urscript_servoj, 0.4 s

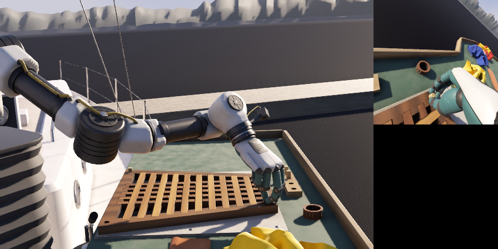R joints 6 60 77 22 -88 93, 341 -715 42, 3 -2 -100, -21 -98 2, 2, tips 15 38 124, 25 57 126, 7 52 125, -10 43 56, -22 42 51. Torso joints 391. Base. Camera -566 -1253 448, 74 64 -21, 64 -77 -5
servoj([0.0980, 1.0556, 1.3488, 0.3831, -1.5286, 1.6214])
rq_move(251)
set_thumb([0.015, 0.038, 0.124])
set_index([0.025, 0.057, 0.126])
set_middle([0.007, 0.052, 0.125])
set_ring([-0.010, 0.043, 0.056])
set_little([-0.022, 0.042, 0.051])
set_torso([0.391])
set_base([0.000, 0.000, 0.0000])

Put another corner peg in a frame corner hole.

rq_move(239)
set_thumb([0.015, 0.034, 0.124])
set_index([0.024, 0.060, 0.126])
set_middle([0.007, 0.056, 0.125])
set_ring([-0.011, 0.043, 0.056])
set_little([-0.021, 0.041, 0.051])
set_base([0.000, 0.000, 0.0003])
